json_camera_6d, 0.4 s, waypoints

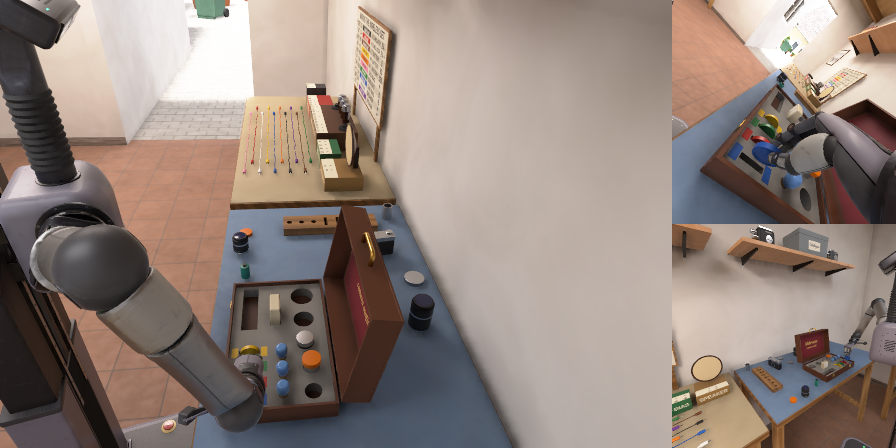R -173 309 807, -10 67 74, -2 -74 67, 3, tips 13 31 105, 20 46 106, 5 48 105, -8 37 47. Base. Camera 803, 4 -83 -56
{"arm": {"position": [-0.173, 0.309, 0.807], "rotation": [-0.995, -0.050, -0.089, -0.022, -0.744, 0.668], "gripper": 0.003, "thumb": [0.013, 0.031, 0.105], "index": [0.020, 0.046, 0.106], "middle": [0.005, 0.048, 0.105], "ring": [-0.008, 0.037, 0.047]}, "base": [0.000, 0.000, 0.000]}

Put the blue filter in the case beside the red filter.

{"arm": {"position": [-0.173, 0.323, 0.813], "rotation": [-0.995, -0.055, -0.086, -0.017, -0.743, 0.669], "gripper": 0.000, "thumb": [0.015, 0.045, 0.100], "index": [0.018, 0.038, 0.103], "middle": [0.004, 0.043, 0.103], "ring": [-0.008, 0.037, 0.047]}, "base": [0.000, 0.000, 0.000]}
